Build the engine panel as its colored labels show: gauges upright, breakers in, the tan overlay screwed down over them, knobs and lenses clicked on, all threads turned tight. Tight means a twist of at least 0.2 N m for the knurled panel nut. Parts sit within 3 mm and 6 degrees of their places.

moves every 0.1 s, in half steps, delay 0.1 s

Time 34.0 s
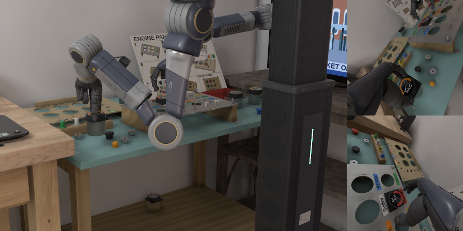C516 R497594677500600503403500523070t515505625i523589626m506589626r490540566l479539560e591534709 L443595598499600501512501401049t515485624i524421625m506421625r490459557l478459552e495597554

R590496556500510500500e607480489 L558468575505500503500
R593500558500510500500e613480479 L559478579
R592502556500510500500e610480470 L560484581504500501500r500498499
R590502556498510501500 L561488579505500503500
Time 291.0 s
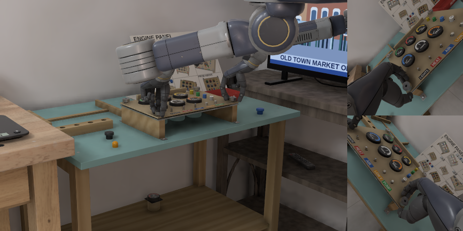C516 R553602670501600500414501551033t515523624i524571625m506570625r490540566l479539559e652532652 L489601622500600500545500411032t515477624i523430626m507430626r490460566l478461559e481546522

R498498501500438500500 L501498498500442500500
R500498500500434500500 L502498499501442502500
R499498496501430502500e478562494 L502500499501440502500
R501498496501424502500e457562495 L500500500500434500500e519506563
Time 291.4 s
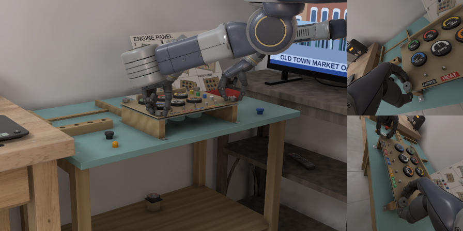C516 R553601670501600500400501505033t515523624i524571625m506570625r490540566l479539559e653538651 L489601622500600500579500439032t515477624i523430626m507430626r490460566l478461559e484550531

R501500498500414500500 L499498498500424500500
R501500498500410500500t500504500i500496500m500495500 L499498498500420500500t500495500i500506500m500506500
R501498498502418499500 L501500498500428500500e533504568
R501496498502438499500i500496500m500495500 L503500497498448501500t500495500i500506500m500506500
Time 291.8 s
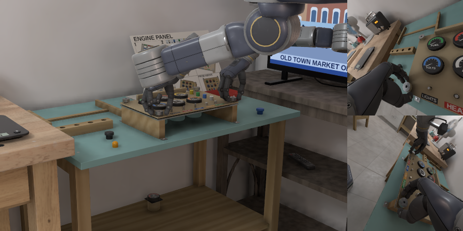C516 R553602670500600499412500452033t515523624i524571625m506570625r490540566l479539559e640546651 L489601623500600501599500483032t515477624i523430626m507430626r490460566l478461559e489552545

R501496498500470500500t500503500i500496500m500495500 L501498498498474501500t500495500i500506500m500506500
R501498498500492500500t500503500i500496500m500495500 Lt500495500i500506500m500506500
Rt500498500i500496500m500495500 Lt500500499i500506500m500501500
Ri500496500m500500499 Lt500494499i500504499m499504498
